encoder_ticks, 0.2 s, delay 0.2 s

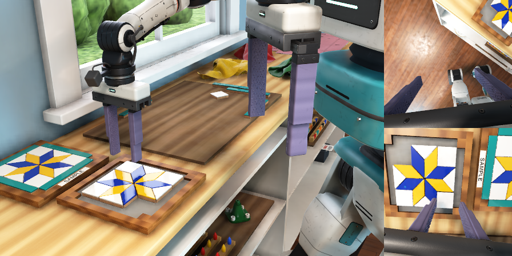R joints 88 35 -102 82 -91 76 6, 529 -198 57, 1 0 -100, 67 -74 1, 54. L joints 102 49 -80 125 108 -101 78, 340 180 252, 0 0 -100, 0 -100 0, 128. Torso joints 336. Base. Camera 571 701 485, -20 -90 -39, -97 22 -2
3045,2442,888,2985,1018,2915,2114,54,3208,2610,1137,3473,3272,903,2937,128,336,0,0,2048

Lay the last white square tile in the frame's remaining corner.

3071,2642,851,3175,995,2899,2158,54,3210,2610,1137,3473,3273,902,2938,128,335,0,0,2048
